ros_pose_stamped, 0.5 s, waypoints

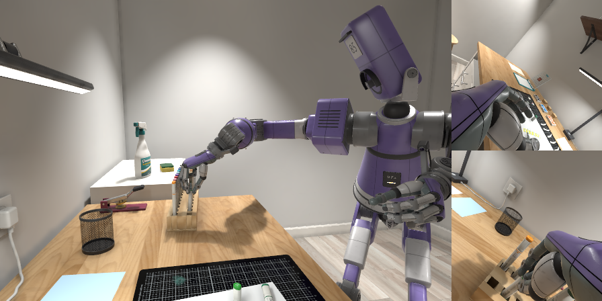R 481 -538 120, 12 -15 -98, 71 -67 19, 4, tips 15 36 124, 24 55 126, 6 55 126, -10 43 56. L 531 5 186, 53 -81 -24, -83 -56 3, 34, tips 15 -22 124, 24 -71 126, 6 -71 125, -10 -40 66. Camera 1106 33 361, -82 -56 -13, -57 82 0
right_pose: {position: {x: 0.4807, y: -0.5377, z: 0.1196}, orientation: {x: 0.914, y: 0.394, z: 0.027, w: 0.092}}
right_gripper: {position: 0.0042}
right_thumb: {thumb_x: 0.0151, thumb_y: 0.0358, thumb_z: 0.1238}
right_index: {index_x: 0.0237, index_y: 0.0548, index_z: 0.1257}
right_middle: {middle_x: 0.0064, middle_y: 0.0553, middle_z: 0.1258}
right_ring: {ring_x: -0.0100, ring_y: 0.0428, ring_z: 0.0559}
left_pose: {position: {x: 0.5310, y: 0.0052, z: 0.1857}, orientation: {x: 0.698, y: -0.363, z: 0.539, w: 0.301}}
left_gripper: {position: 0.0337}
left_thumb: {thumb_x: 0.0153, thumb_y: -0.0224, thumb_z: 0.1241}
left_index: {index_x: 0.0236, index_y: -0.0714, index_z: 0.1256}
left_middle: {middle_x: 0.0061, middle_y: -0.0709, middle_z: 0.1249}
left_ring: {ring_x: -0.0099, ring_y: -0.0403, ring_z: 0.0660}

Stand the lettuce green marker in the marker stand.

right_pose: {position: {x: 0.4807, y: -0.5379, z: 0.1191}, orientation: {x: 0.914, y: 0.394, z: 0.027, w: 0.092}}
right_gripper: {position: 0.0106}
right_thumb: {thumb_x: 0.0149, thumb_y: 0.0323, thumb_z: 0.1239}
right_index: {index_x: 0.0234, index_y: 0.0577, index_z: 0.1259}
right_middle: {middle_x: 0.0062, middle_y: 0.0591, middle_z: 0.1263}
right_ring: {ring_x: -0.0100, ring_y: 0.0423, ring_z: 0.0558}
left_pose: {position: {x: 0.5314, y: 0.0049, z: 0.1855}, orientation: {x: 0.699, y: -0.363, z: 0.538, w: 0.301}}
left_gripper: {position: 0.0347}
left_thumb: {thumb_x: 0.0154, thumb_y: -0.0216, thumb_z: 0.1241}
left_index: {index_x: 0.0236, index_y: -0.0715, index_z: 0.1256}
left_middle: {middle_x: 0.0061, middle_y: -0.0710, middle_z: 0.1249}
left_ring: {ring_x: -0.0099, ring_y: -0.0403, ring_z: 0.0655}
